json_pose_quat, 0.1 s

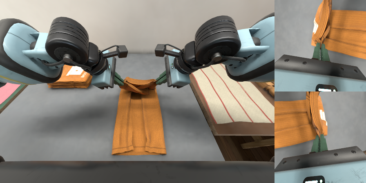R 490 -92 119, 32 34 -88, 94 0 34, 3. L 486 70 117, 30 -35 -89, -94 1 -33, 5. Base. Head 0 52. Camera 222 0 393, 62 0 -79, 0 -100 0
{"right": {"position": [0.490, -0.092, 0.119], "rotation": [0.003, -0.665, -0.707, -0.240], "gripper": 0.003}, "left": {"position": [0.486, 0.070, 0.117], "rotation": [0.008, 0.663, -0.710, 0.238], "gripper": 0.005}, "base": [0.000, 0.000, 0.000], "head": [0.001, 0.908]}

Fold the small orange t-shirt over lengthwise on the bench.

{"right": {"rotation": [0.002, -0.665, -0.707, -0.241], "gripper": 0.000}, "left": {"position": [0.486, 0.071, 0.117], "gripper": 0.007}, "base": [-0.003, 0.000, 0.000], "head": [0.000, 0.906]}
